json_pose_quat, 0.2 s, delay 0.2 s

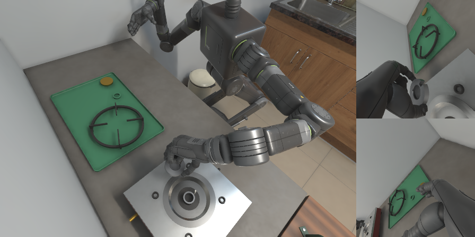R 409 -180 1022, 14 98 -16, 94 -18 -29, 96, tips 15 -12 123, 21 106 124, 4 106 125, -13 107 122, -28 104 102. L 519 497 966, 40 10 -91, -44 89 -9, 34, tips 15 -14 124, 15 -79 125, 6 -45 62, -10 -43 56, -22 -41 51. Camera 641 677 1456, -31 -53 -79, -91 40 10
{"right": {"position": [0.409, -0.180, 1.022], "rotation": [0.492, -0.644, -0.410, -0.420], "gripper": 0.096, "thumb": [0.015, -0.012, 0.123], "index": [0.021, 0.106, 0.124], "middle": [0.004, 0.106, 0.125], "ring": [-0.013, 0.107, 0.122], "little": [-0.028, 0.104, 0.102]}, "left": {"position": [0.519, 0.497, 0.966], "rotation": [0.210, -0.230, 0.950, 0.001], "gripper": 0.034, "thumb": [0.015, -0.014, 0.124], "index": [0.015, -0.079, 0.125], "middle": [0.006, -0.045, 0.062], "ring": [-0.010, -0.043, 0.056], "little": [-0.022, -0.041, 0.051]}}

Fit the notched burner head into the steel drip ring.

{"left": {"position": [0.506, 0.566, 0.954], "rotation": [0.207, -0.096, 0.974, -0.002], "gripper": 0.018, "thumb": [0.016, -0.032, 0.121], "index": [0.017, -0.061, 0.122], "middle": [0.006, -0.044, 0.063], "ring": [-0.010, -0.042, 0.056], "little": [-0.021, -0.041, 0.051]}}
